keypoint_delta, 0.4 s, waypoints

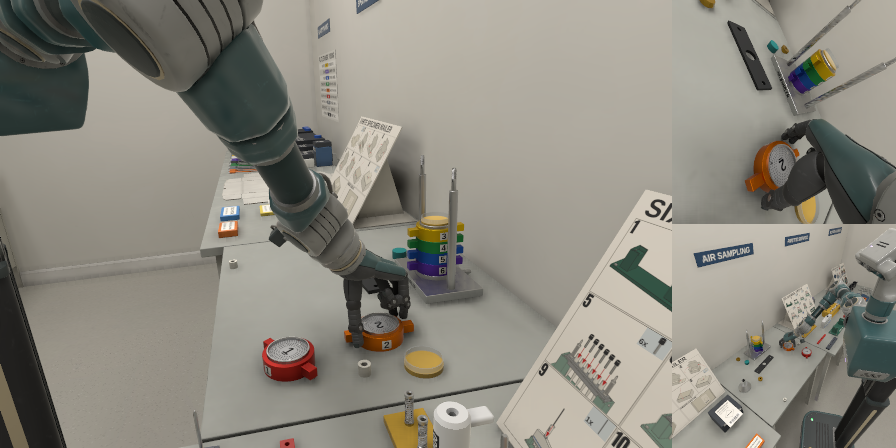R 47 364 603, 14 98 -12, 68 0 74, 87, tips 15 -3 125, 24 98 126, 6 100 126, -10 40 66, -22 39 59. Base. Camera 388, -2 31 95, 100 5 0

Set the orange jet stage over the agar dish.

R500506500495500497504499502t500497499i500501499m499498500r500500500l500500500 B500500500
